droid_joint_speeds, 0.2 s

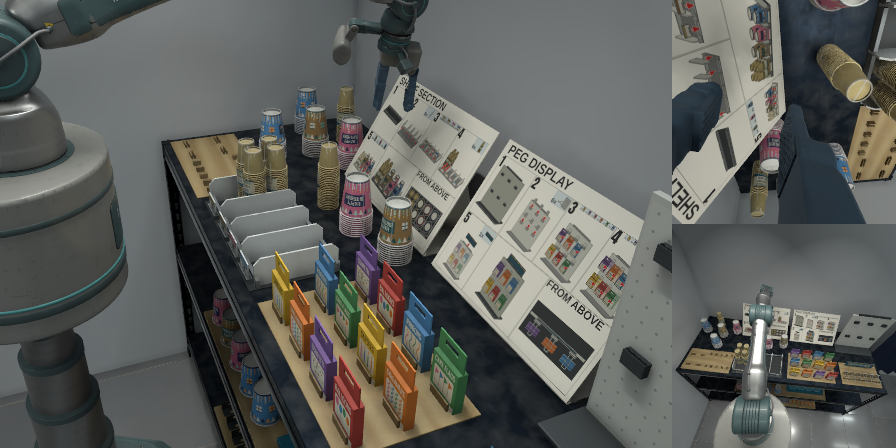R joints -6 66 45 14 70 -69, 772 127 255, -4 23 -97, -93 34 12, 52. Torso joints 368. Base. Camera 142 -1096 746, 34 79 -51, 92 -38 2

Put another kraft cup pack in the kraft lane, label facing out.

[0.00, 0.00, 0.00, 0.00, 0.00, 0.00, 0.43, 0.000, 0.034, 0.214, -0.01]
